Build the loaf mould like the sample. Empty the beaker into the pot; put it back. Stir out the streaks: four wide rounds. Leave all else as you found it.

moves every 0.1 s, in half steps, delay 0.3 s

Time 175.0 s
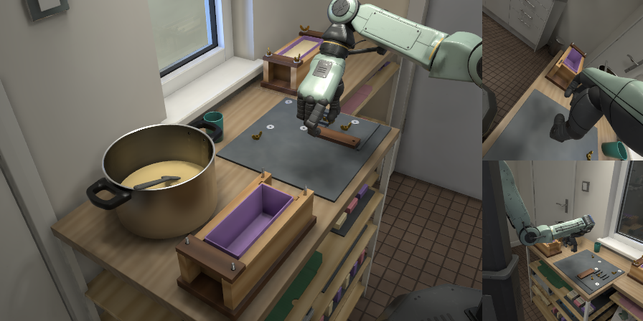C537 R542644473501600501441501419029t522523628i522590630m508552589r486548580e613587437

R550544572
R544540561
R533534547
R520528529
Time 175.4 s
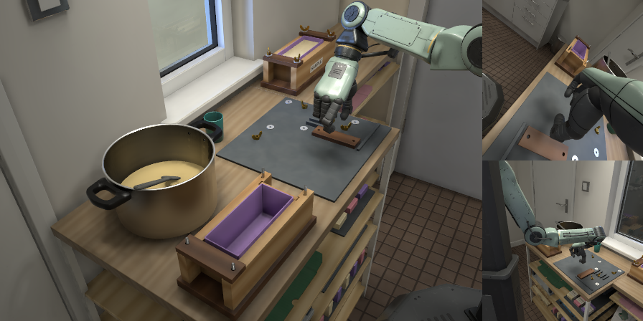C537 R554654490500600499442500419029t522523628i522590630m508552589r486548580e613584447

R509524515502500500500
R505520503
R500516502
R500508500
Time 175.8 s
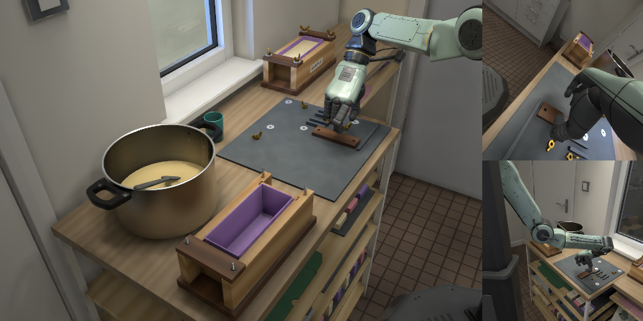C537 R561662501500600499442499419029t522523628i522590630m508552589r486548580e613580456

hold
hold
hold
hold
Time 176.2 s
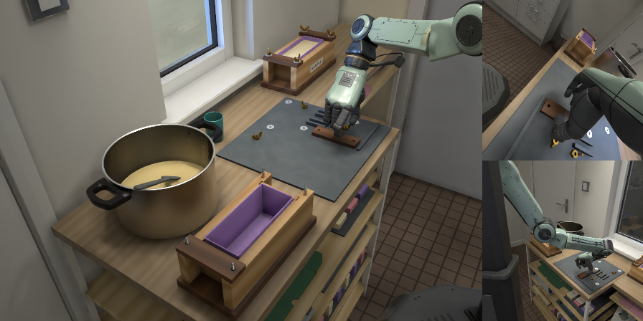C537 R562665502500600500442500419029t522523628i522590630m508552589r486548580e612579458

R500512500
R502526502
R502534500
R500538500
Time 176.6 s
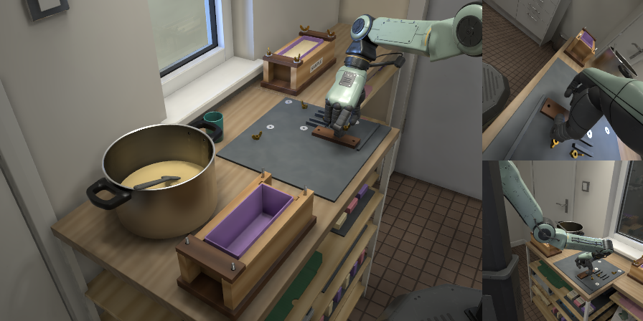C537 R562665502500600500442500419029t522523628i522590630m508552589r486548580e612580457

R500530500
R500520500
hold
R500502500
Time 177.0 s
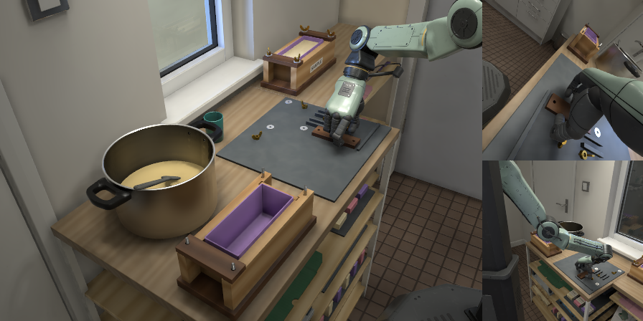C537 R562673502500600500442500419029t522523628i522590630m508552589r486548580e610577461

Rt500501500i500499500
Rt500504500i500495500
hold
Rt500505500i501495500
Rt500504500i501495500
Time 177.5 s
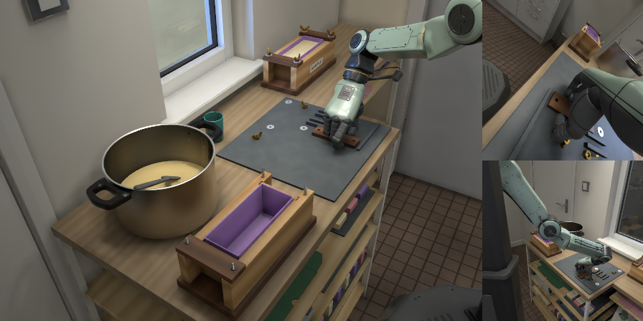C537 R562675502500600500442500419029t522523628i522589630m508552589r486548580e610576463

hold
Rt500499500i500499500
Rt500501499i500498499m500500498r500500497
Rt500503499i500497499m500500496r500500496
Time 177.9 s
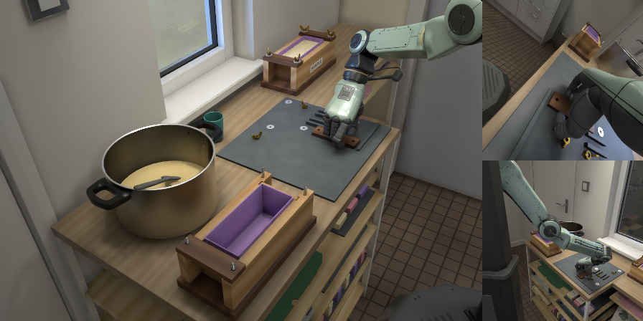C537 R562675502500600500442500419021t522528629i523584630m508552589r486548580e610576463

Rt500505499i500496499
Rm500500496r500500496
Ri500495499m500500496
Ri501495499r500500497
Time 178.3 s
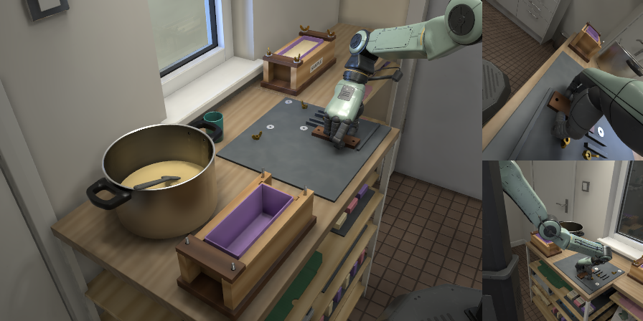C537 R562675502500600500442500419021t522528628i523583630m508552587r486548577e610576463

Rm500500496r500501497
R500498500
R500486500m500500496r500501497
R500472498
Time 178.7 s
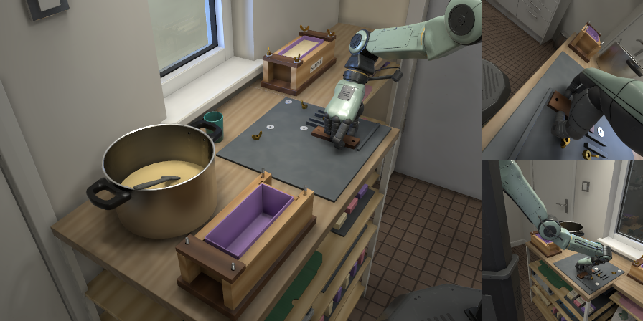C537 R562675502500600500442500419020t522529629i523583630m508552582r486548573e610576463

R497452492m500501497r500501497
R496438489
R498446488
R499462492m500501499r500501499
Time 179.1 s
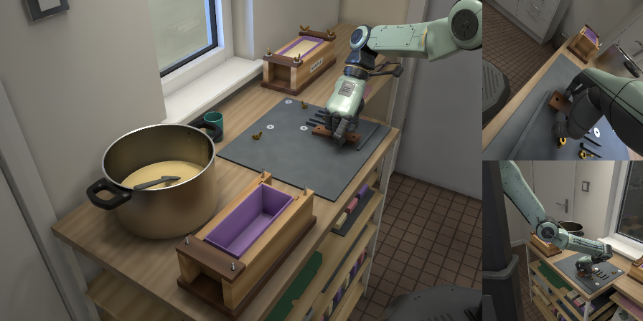C537 R562670502500600500442500419020t522529629i523583630m508552578r486550570e611578460

R497480496
hold
hold
hold
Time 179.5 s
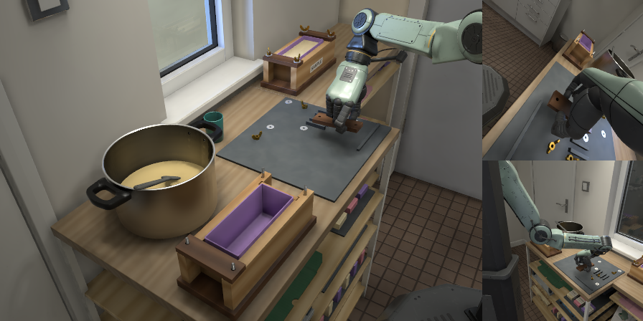C537 R562660499500600500442500419021t522529629i523583630m508554576r486551568e614582453

hold
R497492492
R490484481
R481470465
R472456448500500502500
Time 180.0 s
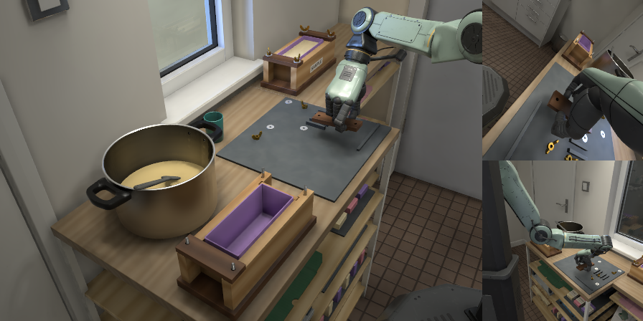C537 R561660499500600500442500419021t522529629i523583630m508554576r486551567e613582454

R466446439
R463444432500500502500
R460448426500500502500
R457458423500500502500
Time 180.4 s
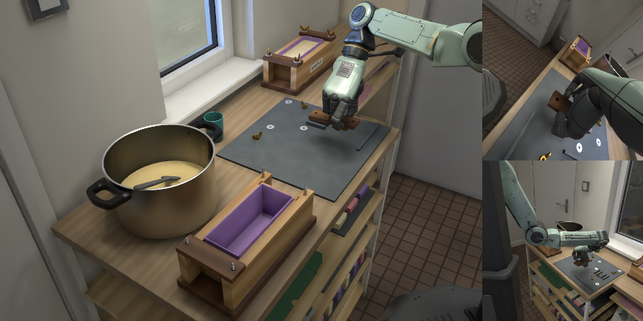C537 R557653492500600501442500419021t522529629i523583630m508554576r486551567e615584447

R456474417
R453488413498500502500
R451498411501502504500
R453500413
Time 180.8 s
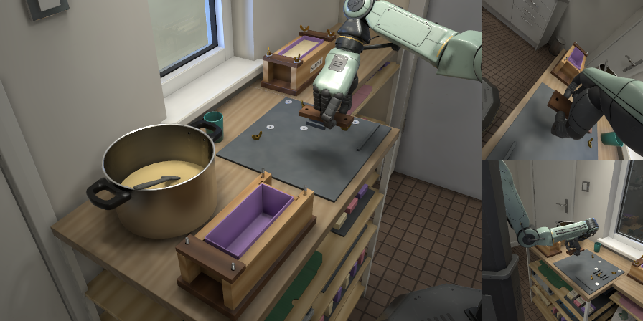C537 R548642477499600502442501419021t522529629i523583630m508554576r486551567e616588436

R453500413499500504500
R451500413499500504500
R451500413
R451502413501500504500
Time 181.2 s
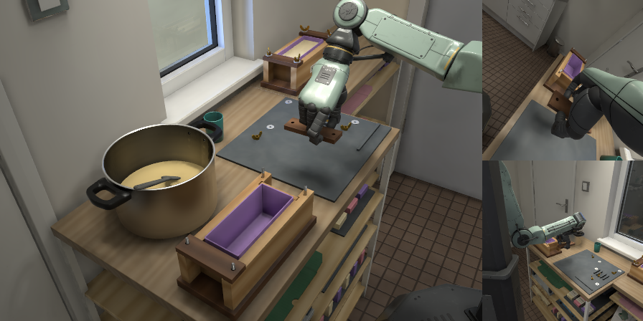C537 R539641460498600503441501419021t522529629i523583630m508554576r486551567e618590428

R457502423
R466504435
R476510458
R485516476
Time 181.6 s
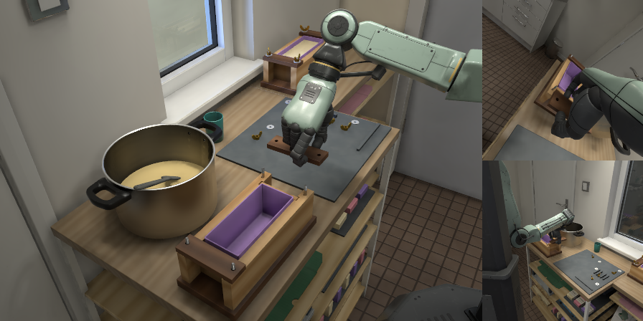C537 R527641438496600504441501419021t522529629i523583630m508554576r486551567e618590423

R492520491
R498518498
R500510500t501503499
hold
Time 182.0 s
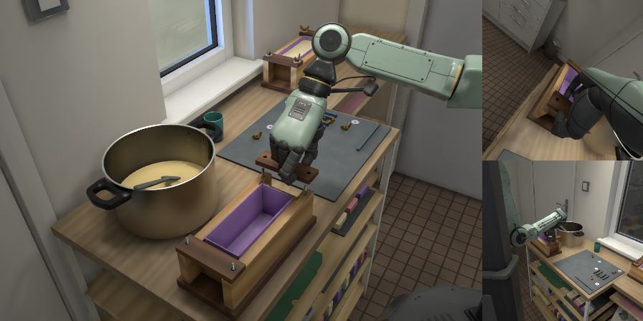C537 R521643428496600504441501419021t522529629i523583630m508554576r486551567e617590421

hold
R500500500
hold
hold
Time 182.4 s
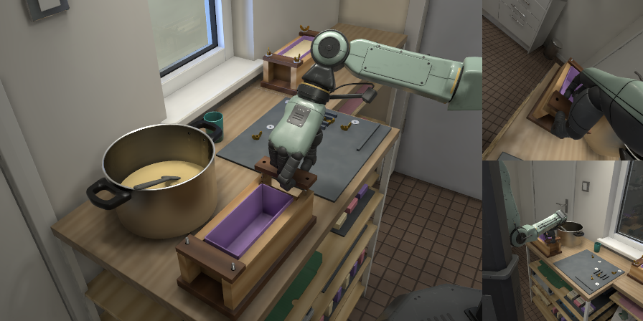C537 R521645428495600504441500419021t523529629i523583630m508554576r486551567e617590421

R498500500502500502500
R496500499503498504500
R498502498
R498504500
R498506500
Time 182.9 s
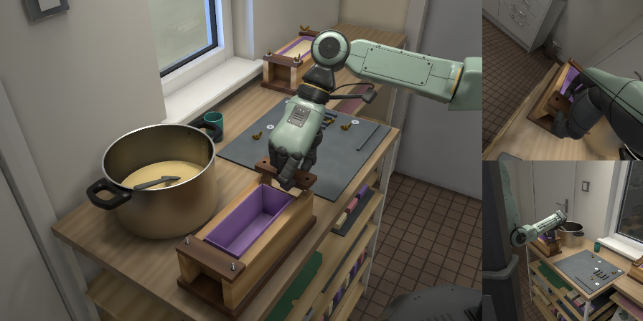C537 R521645428495600504441500419021t523529629i523583630m508554576r486551567e617590421

R500506500
R500508500
R500510500
R500510500
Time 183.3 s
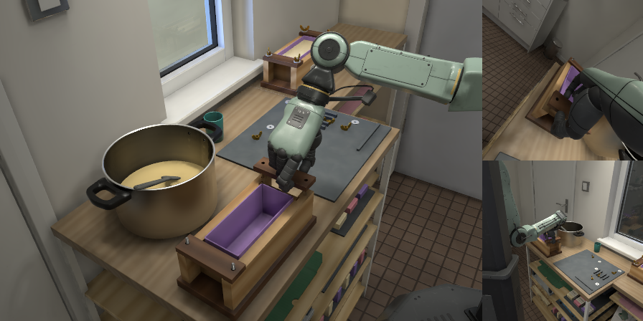C537 R520646428493600505442500419021t523529629i523583630m508554576r486551567e617590421

R500510500
R502510500
R502510500
R500506500
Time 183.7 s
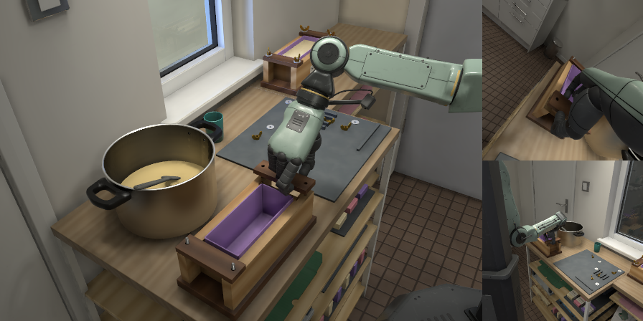C537 R520648427493600505442500419021t523529629i523583630m508554576r486551567e617590421

R500502500
hold
R500500500
hold
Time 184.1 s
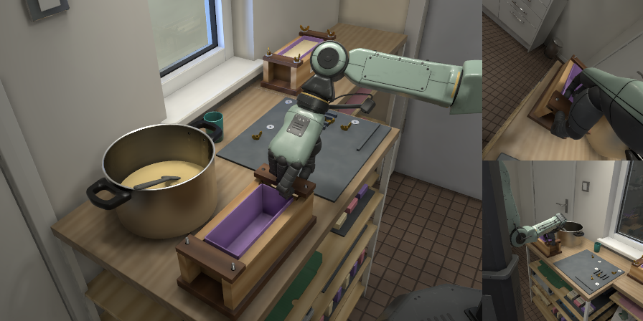C537 R520650427493600505442500419021t523529629i523583630m508554576r486551567e617590421

Rt500502499i500497499
Rt501500500i500499500
Rt500499500i500501500
hold
Rt500498500i500501500
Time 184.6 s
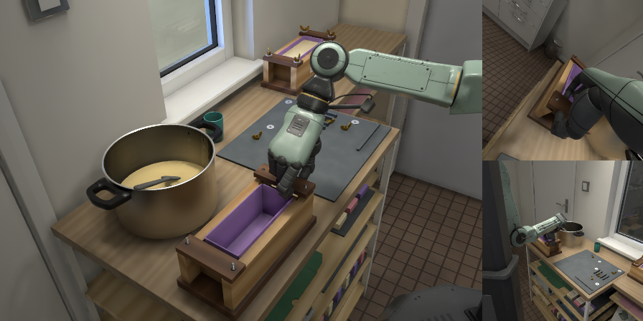C537 R520650428493600505442500419021t523529629i523583630m508554576r486551567e617590421

Rt500498500i500501500
Rt500495501i500504500
Rt499497500m500499503r500499503
Ri499503500m500498508r500499506
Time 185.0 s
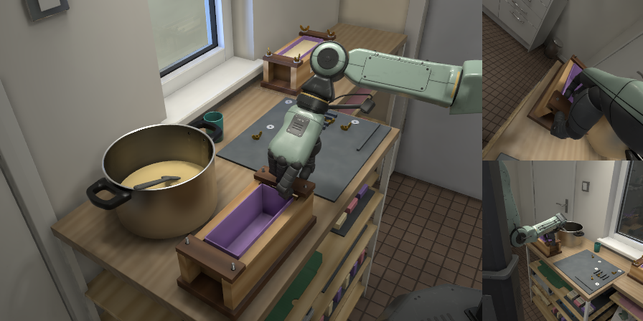C537 R520650428493600505442500419023t523527629i523585631m508554576r486551567e617590421

Rm500498509r500499506
Rm500499509r500499507
Rm500500506r500499506
Rr500499505
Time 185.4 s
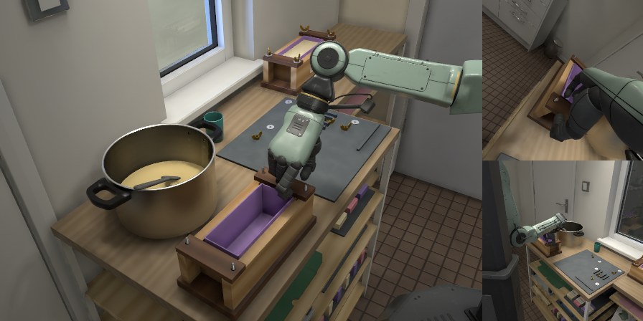C537 R520650428493600505442500419028t523523629i523589631m508553579r486550570e617590421

Rm500501502r500499503
R500492500
R500478500
R498470513500502500500t500504500i501496500
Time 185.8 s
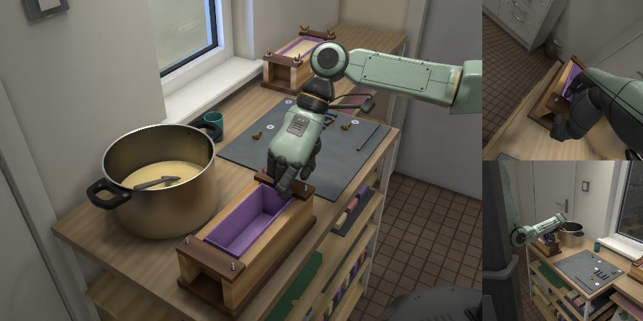C537 R520650428493600505442500419028t523523629i522589631m508552588r486549578e617590421

R498466533500506500500t500505500i501495500
R495464560500508498500t500505500i501495500
R491466585498512498500t500504500i500496500
R490468598498516498500
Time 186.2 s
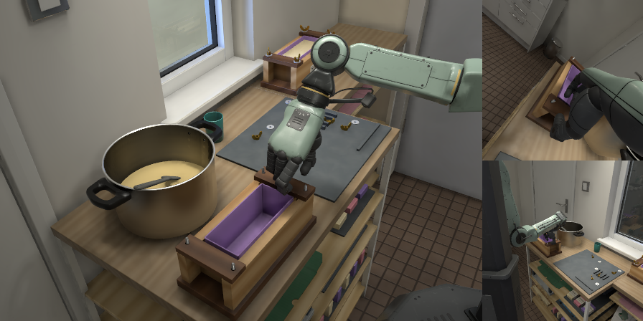C537 R520646429493600505441500419027t523524629i522588631m508553589r486548579e617590421

R490468601499516496500t500498499i500499499
R490466601499516496500t500501499i501496499m500500498r500500498
R490464601500516498500i500500499m500500501r500500501
R492466601500516498500t499500500i500499500m500500501r500500501
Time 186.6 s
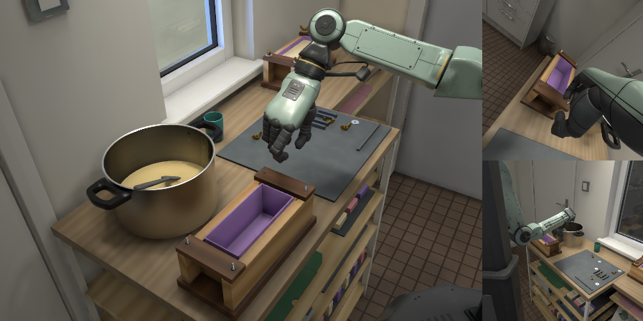C537 R519639445494600504434499425019t523530629i523582631m508553589r486548579e612589426

R490466601500516498500t500501501i500502501
R490466601500516498500
R490466601500516498500i500501500
R490466601500514498500
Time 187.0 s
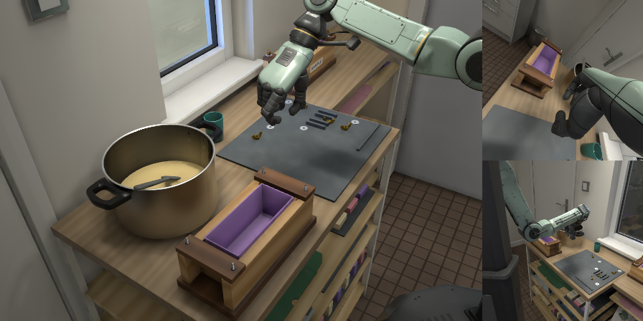C537 R517631468496600503426499433018t522530628i523581630m508553590r486548580e605585437

R490464601500514498500
R492464601500516498500
R492466601500516498500
R492468597500516498500
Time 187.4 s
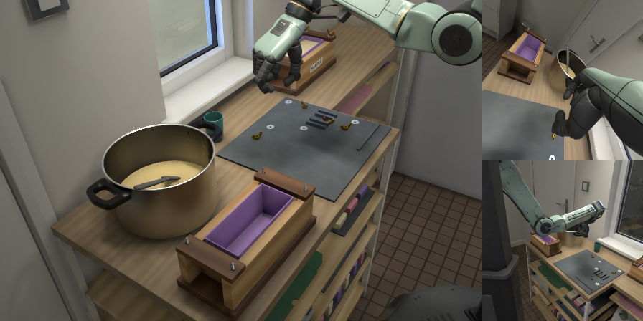C537 R515624491498600502418499442018t522531629i523582630m508553590r486548580e598578451

R490468591500516500500
R493474574500512500500
R495482550500508500500
R498490525
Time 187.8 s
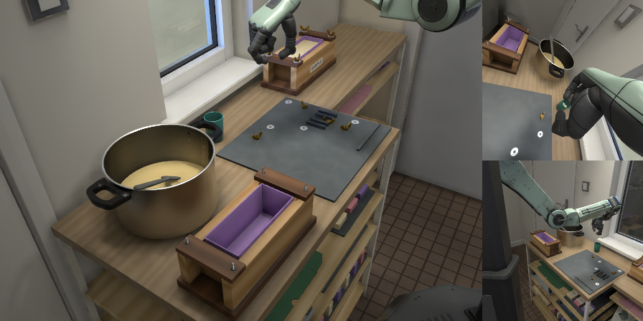C537 R514616513500600500412500453018t522531629i523582630m508553590r486548580e592567465

R499496506
hold
hold
R500500500
